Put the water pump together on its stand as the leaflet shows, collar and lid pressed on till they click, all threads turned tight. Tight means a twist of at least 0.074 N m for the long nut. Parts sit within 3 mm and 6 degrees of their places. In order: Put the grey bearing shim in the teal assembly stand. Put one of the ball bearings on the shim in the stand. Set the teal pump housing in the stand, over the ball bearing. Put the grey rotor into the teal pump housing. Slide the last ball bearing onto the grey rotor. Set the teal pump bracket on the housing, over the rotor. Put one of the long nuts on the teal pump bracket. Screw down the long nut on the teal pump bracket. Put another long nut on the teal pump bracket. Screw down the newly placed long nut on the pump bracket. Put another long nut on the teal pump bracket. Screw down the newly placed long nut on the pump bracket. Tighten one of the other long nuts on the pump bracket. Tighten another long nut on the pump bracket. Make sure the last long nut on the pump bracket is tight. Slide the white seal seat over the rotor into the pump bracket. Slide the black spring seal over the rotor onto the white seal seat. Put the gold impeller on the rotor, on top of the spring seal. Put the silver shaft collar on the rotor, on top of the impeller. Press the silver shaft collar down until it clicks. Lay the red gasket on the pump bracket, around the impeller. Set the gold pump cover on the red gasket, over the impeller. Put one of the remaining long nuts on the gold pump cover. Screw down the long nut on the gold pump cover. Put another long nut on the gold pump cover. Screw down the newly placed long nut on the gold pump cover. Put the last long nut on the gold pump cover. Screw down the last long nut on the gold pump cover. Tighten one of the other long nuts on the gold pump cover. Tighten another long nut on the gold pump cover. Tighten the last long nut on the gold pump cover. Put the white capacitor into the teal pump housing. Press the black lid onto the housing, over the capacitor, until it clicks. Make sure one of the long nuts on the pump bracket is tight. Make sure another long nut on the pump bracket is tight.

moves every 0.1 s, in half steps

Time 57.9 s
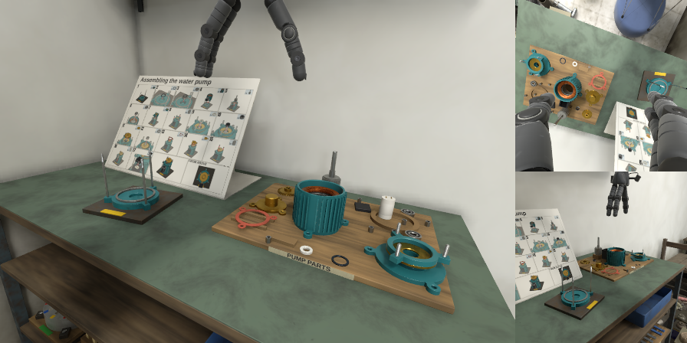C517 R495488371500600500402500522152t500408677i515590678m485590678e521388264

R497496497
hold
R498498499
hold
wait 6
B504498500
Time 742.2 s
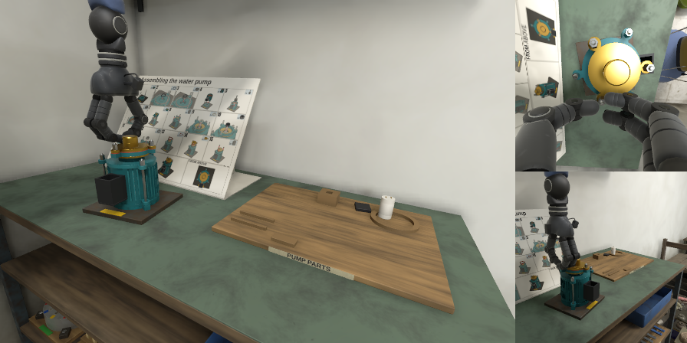C517 R413532409500600500454500411004t500486659i515513660m485512660e501404364

R498498499t500504500i500501500m500495501
Rt500499499m500495500
Rt500506495i500492496m500495496
Rt500512492i500486493m500492494
Rt500509495i500489495m500496496
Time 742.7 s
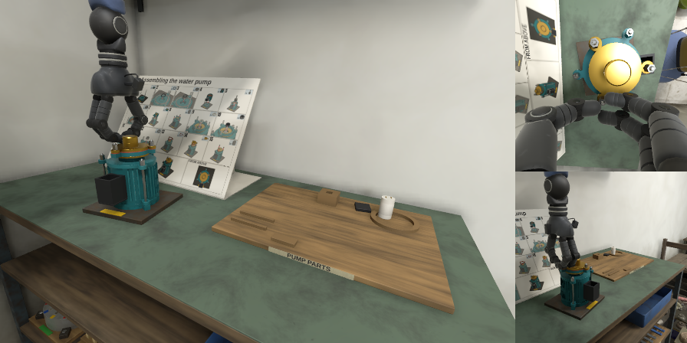C517 R413533410500600500454500411000t500488658i515514661m485505657e501404364

R497498497500504500500m500498499
R498498499500526500500
R500498500500550500500t500510494i500488494m500499500
R500498500501560498500t500512493i500486493m500497499e506520495
R500498500501558498500t500514491i500484491m500495497
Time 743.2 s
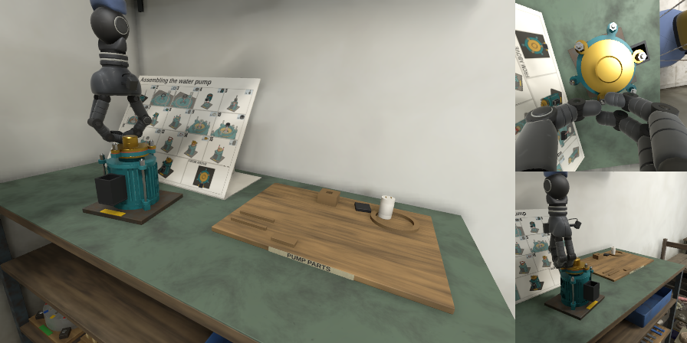C517 R414532410500600500430500429000t500489658i515514661m485503656e502407364

R499498498500536500500t500515489i500482490m500494496
Rt500512491i500485492m500496497
R497498495500500500500t500504498i500495498m500499500
R497498495501496498500t500499500i500501500m500501500
Rt500497500i500502500m500503500
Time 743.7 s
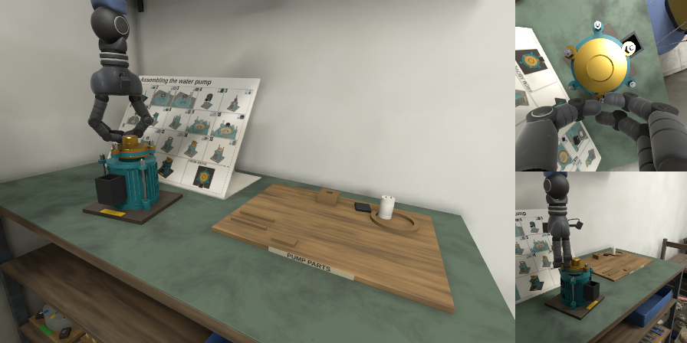C517 R414532410500600501420500440000t500489659i515515661m485502656e502408363

R497496495500488500500t500496500i500504500m500504500
R497496495500454500500t500496500i500504500m500505500e497484503
R495496494500424500500t500497500i500502500
R493496496500440500500i500498500m500506502
Ri500497499m500506502
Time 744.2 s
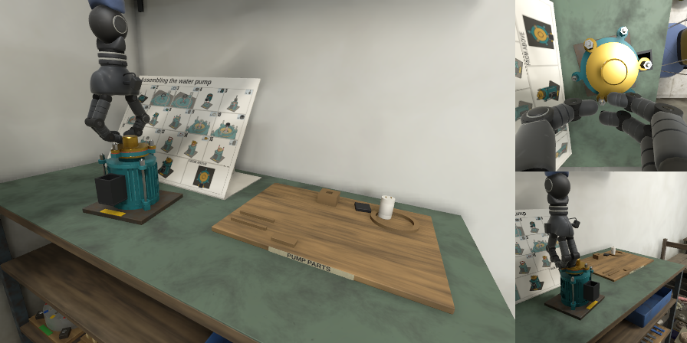C517 R413532409500600501450500414007t500484659i515518661m485509657e501404364

Rm500505503
Rm500504502
R498496499500500500500
hold
R499496498t500497500i500502500m500503501
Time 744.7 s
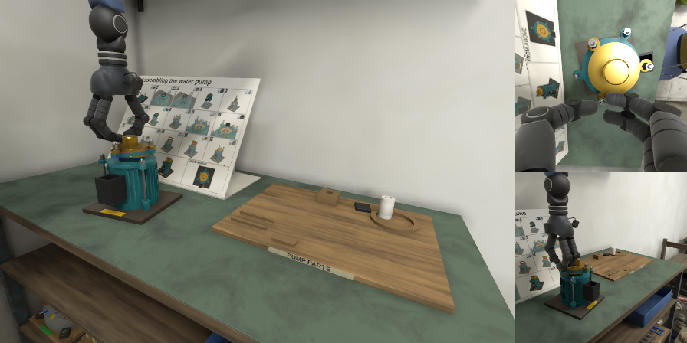C517 R413532410500600500451500413009t500483659i515516660m485515659e501404364

R499496496
R506480493t500493500i500507500m500507501
R521448494500504500500t500486502i500514500m500514500
R550432494500508500500m500513500
R588440491498514499500t500492501e568460453
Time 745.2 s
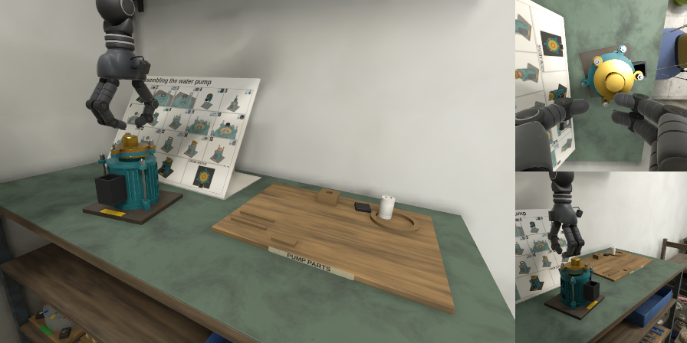C517 R422522408500600501447500415037t500469660i515529661m485529660e508399360

R619462487498518499500t500498499e583472439
R630486484500520500500e592492427
R631504487500520500500t500500499e584504429
R629514486498520499500
R629518488499520498500
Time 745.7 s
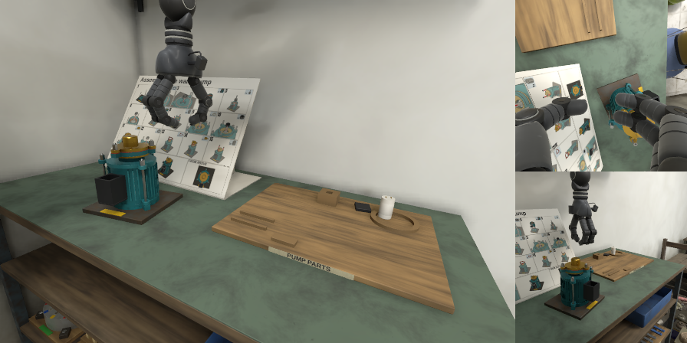C517 R457521405499600500433499426040t500468659i515531661m485531660e531395341

R629524486501520498500
R629520486501520498500e566512424
R630522482501520498500e554508430
R629522486501520498500e549510433
R629522486500520500500e547512433
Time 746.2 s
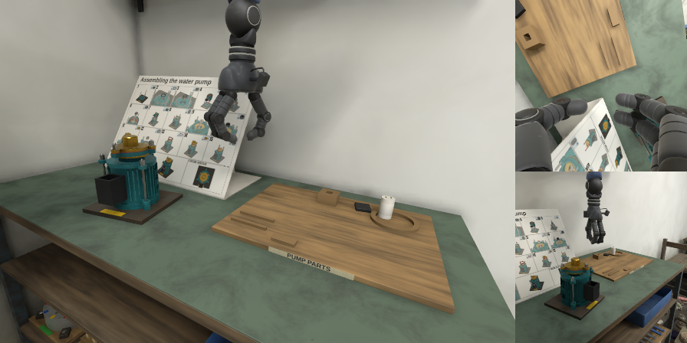C517 R494528401500600500420500440040t500468659i515531661m485531660e548398321

R629522486500520500500
R629522486501520498500
R630526484501520498500
R629524486501518498500e526514455
R629524486501520498500e521512464
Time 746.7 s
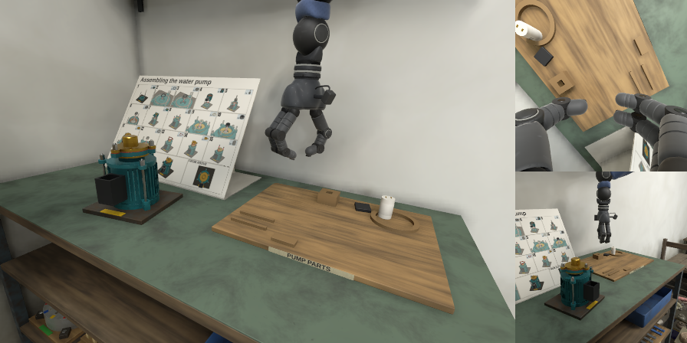C517 R530536398499600499410499456040t500468659i515531661m485531660e557402305

R627526487501520496500e515518469
R627526486501520498500e512520474
R627526486502518499500e511520478
R629526488502520499500e505522489
R628534484501520496500e501530498
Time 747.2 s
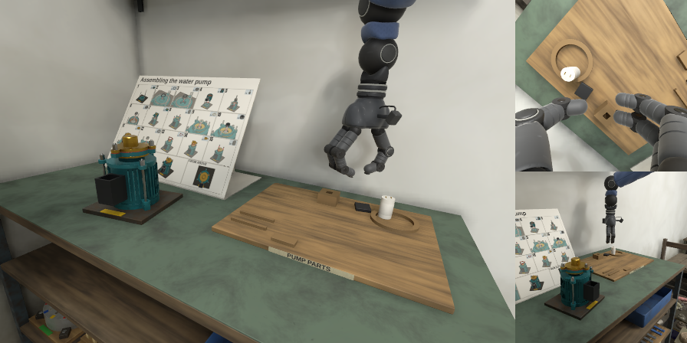C517 R565544394499600500404499474040t500468659i515531661m485531660e561406298

R612532487501518496500e496530507
R584538490501512498500e490532518
R549530496501508498500
R518514497
hold
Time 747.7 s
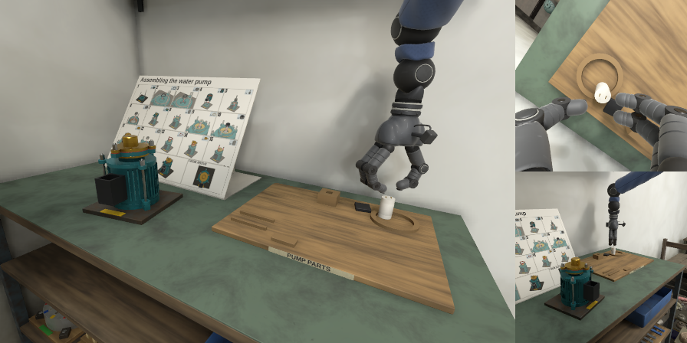C517 R582552393499600500402499482040t500468659i515531661m485531660e560411299

hold
hold
hold
R500516492501504498500
R502532486501506498500
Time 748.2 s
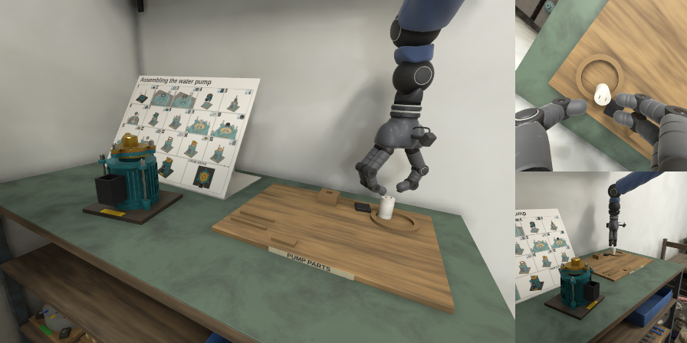C517 R582554391500600500401500484040t500468659i515531661m485531660e560412299

R500530487500504500500
R497516497502502501500
R496506499
R497500497
hold
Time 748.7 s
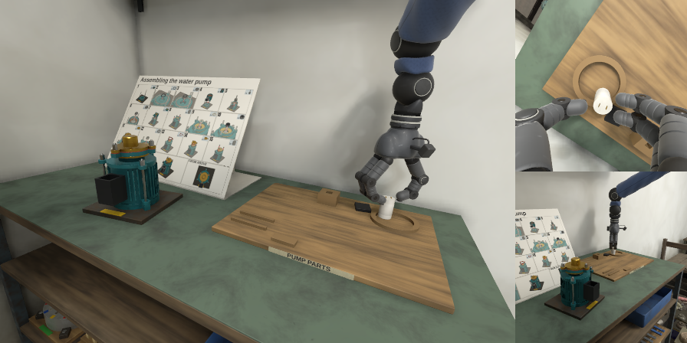C517 R583558391500600500401500485040t500468659i515531661m485531660e560415299

Rt500506500i500494500m500495500
hold
Ri500494500m500495500
Rt500502500i500494500m500495500
Rt500502500i500494500m500495500
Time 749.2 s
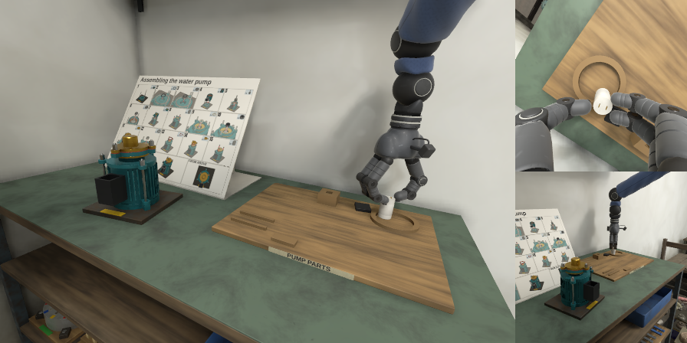C517 R583558391500600500401500485027t500474659i515523661m485524660e560415299

Rt500503500i500494500m500495500
Rt500503500i500494500m500495500
Rt500500499i500499500m500495500
Rt500499499i500500499m500495500
Rt500501499i500498498m500499499
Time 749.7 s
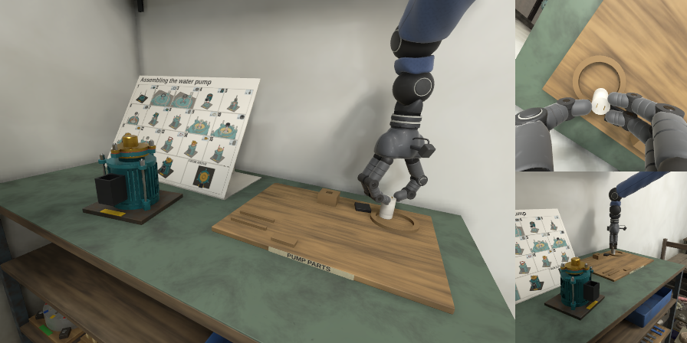C517 R583558391500600500401500485021t500474659i515519660m485518661e560415299

Rt500504499i500496499m500499499
hold
R497494497i500497499
R497488497t500504498i500496498
R498482499m500498499
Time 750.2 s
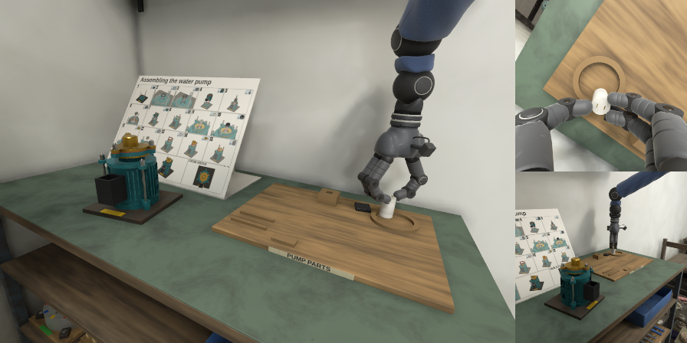C517 R582557391500600500401500485020t500476658i515518661m485518660e560415298

R498476499
R497470497
R499466498
R498470499
hold
